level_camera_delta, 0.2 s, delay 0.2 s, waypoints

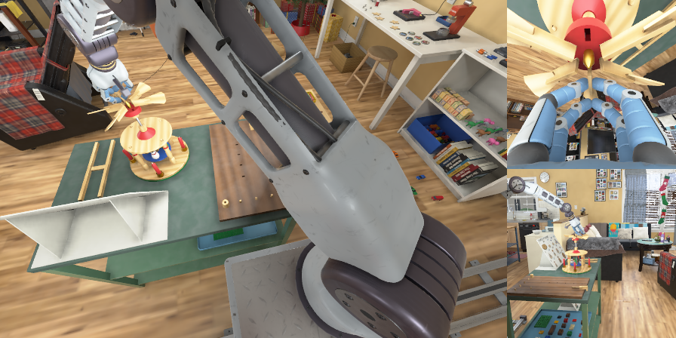R -449 401 575, -38 86 34, -66 0 -75, 1, tips 18 -10 146, 18 7 146, -18 6 147, -18 -6 147. Base. Camera 703, 0 82 57, 100 0 0

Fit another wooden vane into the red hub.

R500499500501500500504t500497500i500503500m500503500r500498500 B500501500
